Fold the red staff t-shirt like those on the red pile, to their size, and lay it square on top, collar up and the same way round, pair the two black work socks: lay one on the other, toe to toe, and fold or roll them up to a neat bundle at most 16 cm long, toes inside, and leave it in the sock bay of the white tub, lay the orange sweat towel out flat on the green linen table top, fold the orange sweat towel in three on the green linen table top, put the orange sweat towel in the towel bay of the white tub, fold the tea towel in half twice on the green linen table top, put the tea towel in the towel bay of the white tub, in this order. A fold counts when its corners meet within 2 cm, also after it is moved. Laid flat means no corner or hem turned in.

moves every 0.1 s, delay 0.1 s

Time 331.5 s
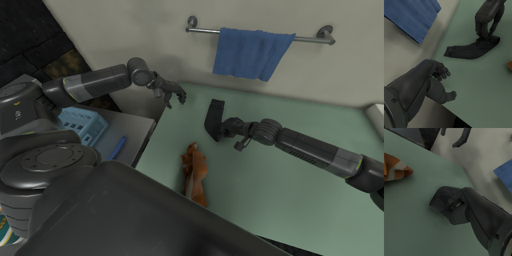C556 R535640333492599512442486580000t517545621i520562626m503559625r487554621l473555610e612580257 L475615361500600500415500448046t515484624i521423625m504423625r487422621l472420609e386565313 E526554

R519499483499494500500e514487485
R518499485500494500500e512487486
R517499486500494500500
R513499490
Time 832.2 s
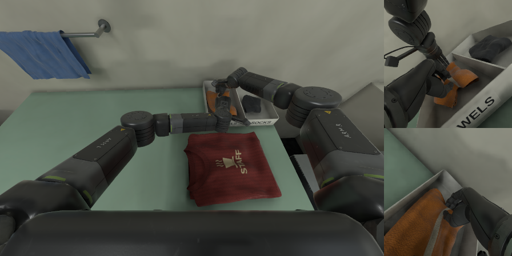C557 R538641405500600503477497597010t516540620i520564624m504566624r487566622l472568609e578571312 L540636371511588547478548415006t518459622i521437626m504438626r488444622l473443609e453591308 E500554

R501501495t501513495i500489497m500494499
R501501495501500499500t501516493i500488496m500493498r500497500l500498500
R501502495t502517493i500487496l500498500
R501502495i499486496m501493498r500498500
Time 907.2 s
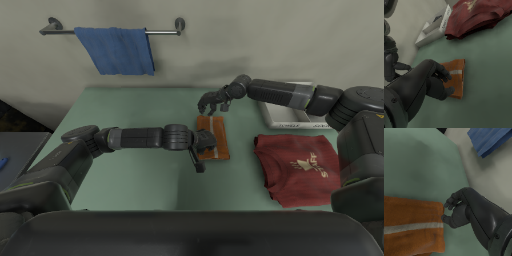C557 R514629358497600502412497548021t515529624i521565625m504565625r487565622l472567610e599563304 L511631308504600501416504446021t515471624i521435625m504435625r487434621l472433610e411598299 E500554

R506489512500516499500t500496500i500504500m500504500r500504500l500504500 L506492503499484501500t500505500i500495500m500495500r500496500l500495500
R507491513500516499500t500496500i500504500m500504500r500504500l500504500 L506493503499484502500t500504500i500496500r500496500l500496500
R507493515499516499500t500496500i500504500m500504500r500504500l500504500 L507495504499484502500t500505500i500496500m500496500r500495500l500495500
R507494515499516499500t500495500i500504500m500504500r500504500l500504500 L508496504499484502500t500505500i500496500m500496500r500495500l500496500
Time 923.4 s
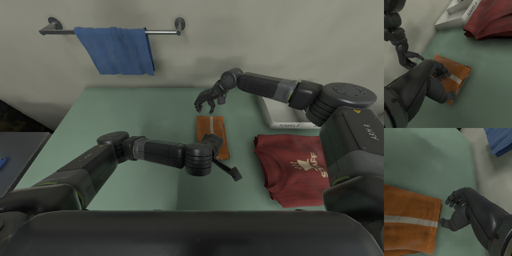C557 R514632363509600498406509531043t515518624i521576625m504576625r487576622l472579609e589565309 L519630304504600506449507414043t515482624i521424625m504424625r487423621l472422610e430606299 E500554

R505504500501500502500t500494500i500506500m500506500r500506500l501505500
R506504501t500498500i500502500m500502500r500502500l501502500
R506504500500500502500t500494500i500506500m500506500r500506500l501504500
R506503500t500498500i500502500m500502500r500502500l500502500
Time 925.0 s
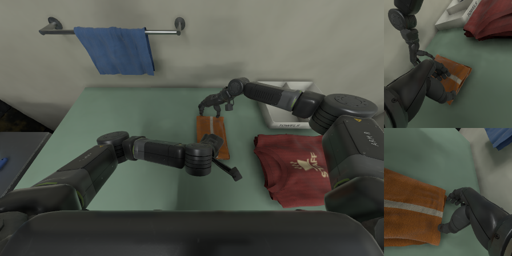C557 R520640364504600499405504531072t515504624i522591625m504590625r487591622l473591609e593571305 L519630304504600506449507414043t515482624i521424625m504424625r487423621l472422610e430606299 E500554

R499504497
R499503498t501499500
hold
Ri499500500
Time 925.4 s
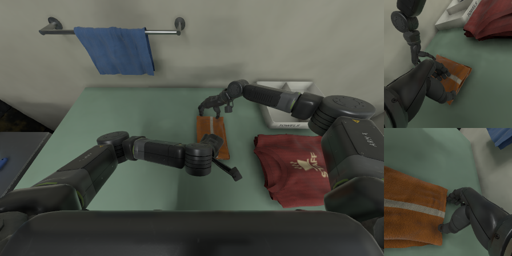C557 R520642363504600499405504531072t514504624i521591625m504590625r487591622l473591609e593572305 L519630304504600506449507414043t515482624i521424625m504424625r487423621l472422610e430606299 E500554

Rt502499500
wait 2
R500501498500499499500t503499500
Rt503497500i500502500m500502500r500502500l500503499
R500501498500498499500i501502500
R501501499t503495500i501503500m500502500r500502500l499503499
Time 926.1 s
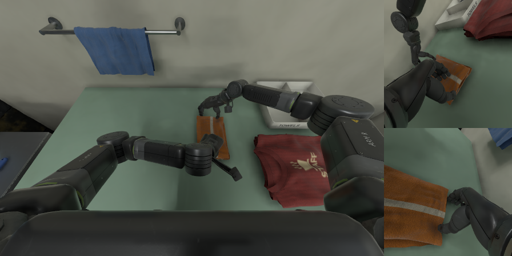C557 R520642363505600499405505530073t514503624i520591625m504591625r487592622l473592608e593572305 L519630304504600506449507414043t515482624i521424625m504424625r487423621l472422610e430606299 E500554

R502501499500498500500t502494500i501504500m500502500r500502500l500503499
R503501499500497500500i501504500l500502499
Rt501493499i500505499m500503500r500503500l500502499
R503500499500498500500t500492499i500506499m500504500r501503500l500503499
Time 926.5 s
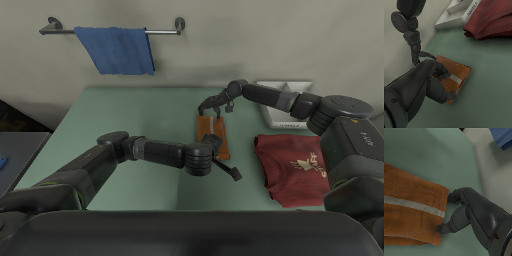C557 R520642363505600500404505528079t517500625i521594626m504593625r487594622l473595607e593572305 L519630304504600506449507414043t515482624i521424625m504424625r487423621l472422610e430606299 E500554

R503500499500498500500t499491499i500506500r501503500
R504500499500498500500i500502500
Ri500498500
Ri500497500l500501500
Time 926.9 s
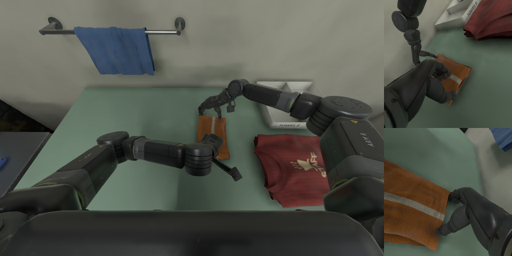C557 R521642363505600499403505525091t517493624i521601625m503597625r488597622l473598606e593572305 L519630304504600506449507414043t515482624i521424625m504424625r487423621l472422610e430606299 E500554

Rt499505501i500498501m501499500r500496500l500498501
Rt499511502i500496501m501497500r500495500l500495502
hold
Rm500498500
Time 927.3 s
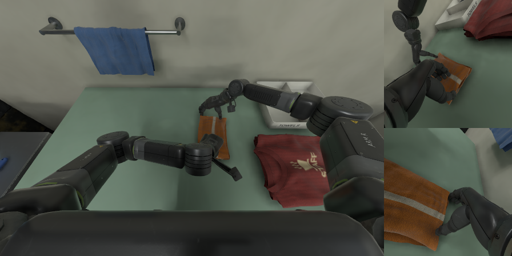C557 R522643363505600499403505525088t516494624i521597626m504596625r488594622l473596607e593572305 L519630304504600506449507414043t515482624i521424625m504424625r487423621l472422610e430606299 E500554

Rr500498500
Rt499504500i500501500
R498498500t499502500
R498495500t499501500i500502500
R498490500m500501500l500499501
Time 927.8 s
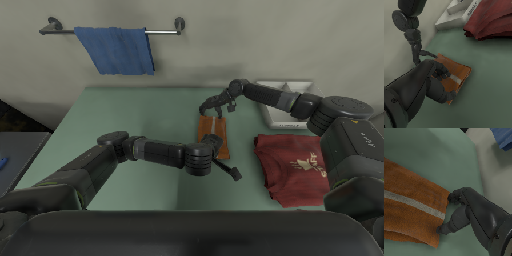C557 R522642364505600499403505525083t516497625i521596626m504594625r488592622l472593607e593572305 L519630304503600506449507414043t515482624i521424625m504424625r487423621l472422610e430606299 E500554

R498484500t499500500m500502500r499503500l500501500e502491501
R499481501500501501500t500499500i500501500m500499500l500502499e502488502
R499481501500502500500t500508501i500497500m500496500r500499500l500499500
R498484501500504500500t500516501i500492501m500494500
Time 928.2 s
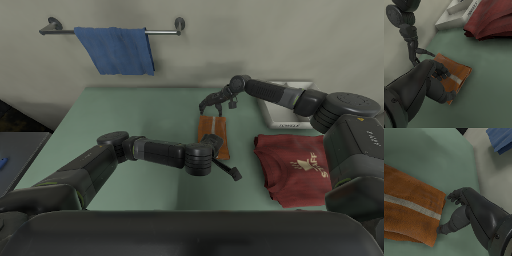C557 R522637364505600499403505526084t515497625i521597626m504595625r487594622l473593608e594569305 L519630304503600506449507414043t515482624i521424625m504424625r487423621l472422610e430606299 E500554

R497485501500504499500t500501499i500498499m500499500r500499500l499502499
R497485502500504499500t500497498i500499499m500498500r500498500l499502499
R497486501500504499500t500497499i500499499
R496487501500504500500t500503500i500495500m500496500r500496500l499500500
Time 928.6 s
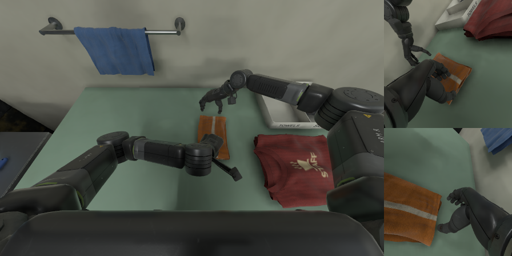C557 R521632365506600499405506530074t515503624i521593625m504591625r488591622l473589609e594566306 L519630304503600506449507414043t515482624i521424625m504424625r487423621l472422610e430606299 E500554

R496489501500504500500t500502500i500499500m499500500
R495491501500504500500t500509500i500496500m500498500r500495500l500499500
R494492500500505499500t500501500i500498500m500498500r500499500l500501499
R494493500500505499500t500504500i500495500m500495500r500496500l500500499
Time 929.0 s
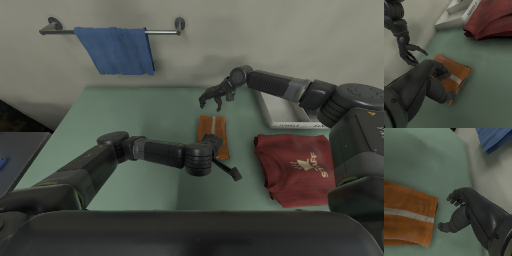C557 R520628365505600499406506535067t515507625i521589625m504589625r488587622l473586610e594564306 L519630304503600506449507414043t515482624i521424625m504424625r487423621l472422610e430606299 E500554

R495495500500504499500t500502500i500495500m500495500l499501499
R496497500500503500500t500504500i500495500m500495500r500496500l499502499
R496498499500502500500t500507500m500498500l499501498
Rt501515498i500492499m500496499
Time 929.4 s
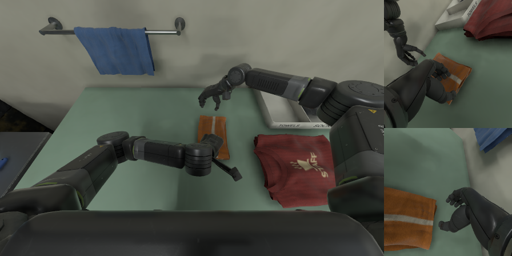C557 R518627366506600498409506541056t515512625i521583625m504582625r488583622l473583611e593562307 L519630304504600506449507414043t515482624i521424625m504424625r487423621l472422610e430606299 E500554

Rt500502500i500498500m500499500l499502498
Rt499495500i500501500l499501499
hold
hold
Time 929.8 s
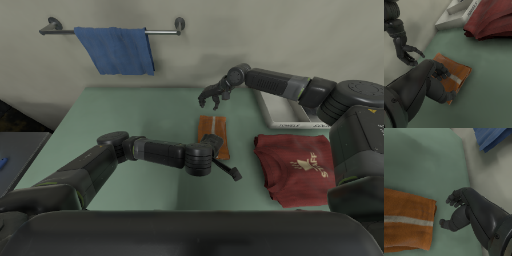C557 R518627366506600498409506541051t515515624i521580625m504581625r488582622l472584609e593562307 L519630304504600506449507414043t515482624i521424625m504424625r487423621l472422610e430606299 E500554

R497500498500499499500t500499500r500499500l500499500
R495503496500497499500t500502500i500497500m500497500r500497500l500497500
R490507492500494499500t501506500m500499500
R486510489499492499500t500502500i500498500m500498500l500496500
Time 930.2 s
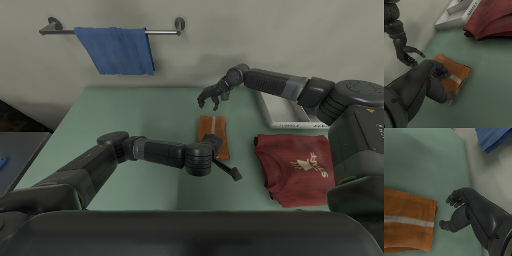C557 R517628365507600498408507539051t515514624i521580625m504580625r488580622l472582609e593562307 L519630304504600506449507414043t515482624i521424625m504424625r487423621l472422610e430606299 E500554

R483512488499491498500t500503500i500498500r500497500
R483512487499490498500t500511499i500494500m500496500r500495500l500496500
R483512487500490498500t500504500i500496500m500495500
R484512488500490498500t500504500i500497500m500498500r500496500l500497500e488504505
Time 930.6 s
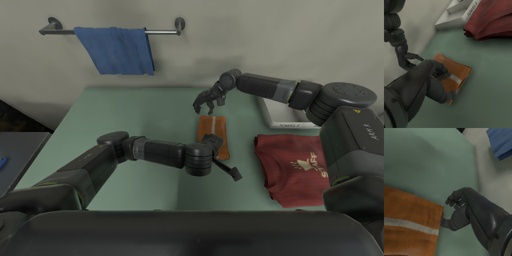C557 R512632361509600498405509529043t515519624i521576625m504578625r488577622l472578609e589565309 L519630304503600506449507414043t515482624i521424625m504424625r487423621l472422610e430606299 E500554

R488509490500493498500t501511498i500493499m500495499
R491507493500495499500t500501500i500499500m500499500
R495508496t500496500m500499500
R498512498t499492501
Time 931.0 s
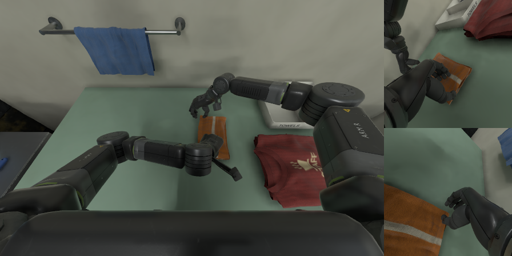C557 R507636357512599499402512518030t516527624i521571625m504573625r488573622l472575609e585566311 L519630304504600506449507414043t515482624i521424625m504424625r487423621l472422610e430606299 E500554

R500513499
R500512500
R500509499
R499505499
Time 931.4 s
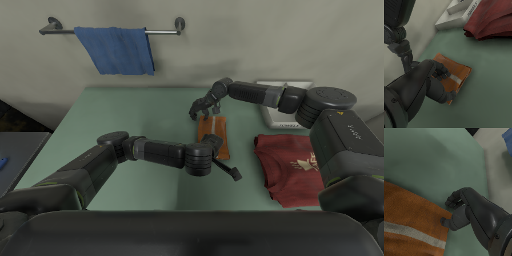C557 R507641357511599499402511518037t515521624i521573625m504573625r488573622l472575609e584569311 L519630304504600506449507414043t515482624i521424625m504424625r487423621l472422610e430606299 E500554

R499502499
hold
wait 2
R501500499500500499500t501501500r500496500l500496500
R502500499499500497500t501508499i500497500m500499500r500495500l500495500
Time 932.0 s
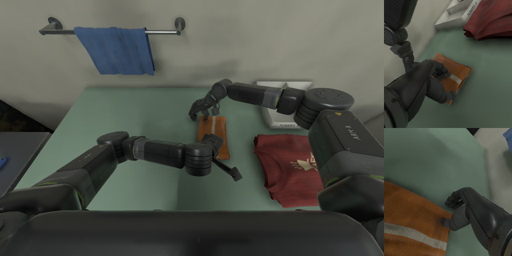C557 R507642357511599499402512518038t515520624i521573625m504573625r488573622l472575609e584570311 L519630304504600506449507414043t515482624i521424625m504424625r487423621l472422610e430606299 E500554

R503500499499500496500t500502500i500499500m500498500r500497500l501497500
R502500499499500496500t500504500i500496500m500496500r500496500l501496500
R502500499500500497500i500496500m500496500
R502500499500500497500t500503500i500496500m500496500r500496500l500495500
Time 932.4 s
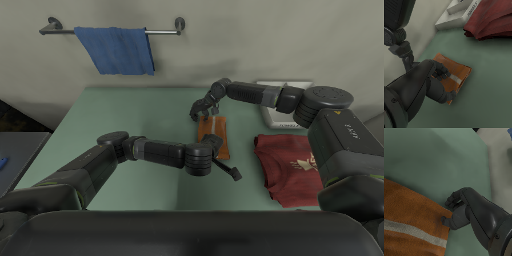C557 R508642357516599498403516518031t515525624i521571625m504571625r488568622l473571609e583569311 L519630304504600506449507414043t515482624i521424625m504424625r487423621l472422610e430606299 E500554

R502500498499500496500i500496500m500496500
R502500498499500496500t500502500i500496500m500496500r500496500l500496500
R502500499499500496500t500502501i500496500m500496500
R502499499500500497500i500496500m500496500r500496499l500496500
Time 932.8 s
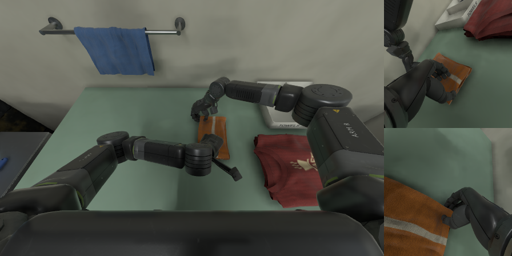C557 R509643357521598497404521518022t515529623i521565625m504566625r488564622l473565609e581568312 L519630304504600506449507414043t515482624i521424625m504424625r487423621l472422610e430606299 E500554

R503498499501500501500t500502501i500496500m500496500
R504497498502500507500t500503500i500496500m500495500r500496500l500496500
R505497498502500513500t500504500i500496500m500495500
R505496498502500516500t500503500i500495500m500495500r500495500l500496500e524510486
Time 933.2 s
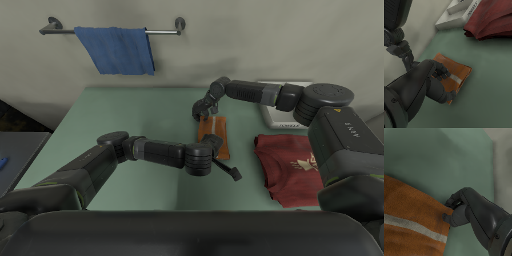C557 R510642357520598497404520518012t515533624i521560625m504561625r488559621l473561609e583568311 L519630304504600506449507414043t515482624i521424625m504424625r487423621l472422610e430606299 E500554

R503496498502500513500t500504500i500495500m500495500r500495500l500496500e518508489
R501495499502500507500t500504500i500494500m500495500r500495500l500496500
Rt500504500i500493500m500494500r500495500l500496500
Rt500506500i500492499m500494499r500495500l500496500
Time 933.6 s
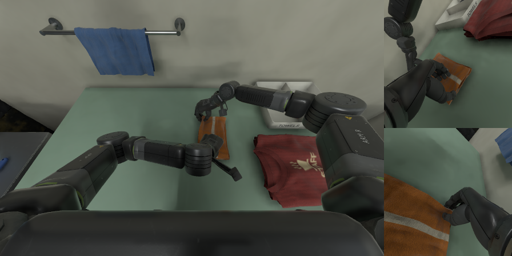C557 R510641357504600500402504518005t515536625i521556626m504556626r488554622l472556609e590571307 L519630304504600506449507414043t515482624i521424625m504424625r487423621l472422610e430606299 E500554

Rt500504500i500492498m500493499r500495500l500496500
Rt501508498m500496498l500495500
Rt502520493i498488495m501492496
R500499499t503531487i498482493m501490495
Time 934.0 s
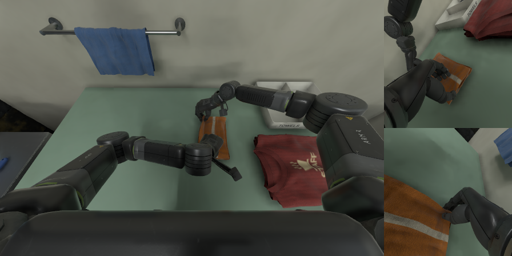C557 R510641357504600500402504518003t515534626i522552626m504553627r488548622l472552609e590571307 L519630304504600506449507414043t515482624i521424625m504424625r487423621l472422610e430606299 E500554

R500497499t504536484i498480491m501488494
R500495499500499499500i500479491
R500491500500499498500
R499489499499498497500
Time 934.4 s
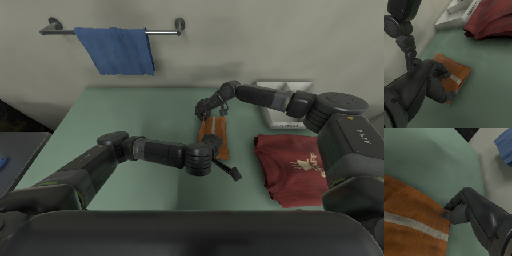C557 R511640357504600500402504518001t514536625i519552626m504553627r488547622l472549609e590571307 L519630304503600506449507414043t515482624i521424625m504424625r487423621l472422610e430606299 E500554

R499487499499498496500
R499487499499498496500
R499489500500499497500
R499492499500499498500
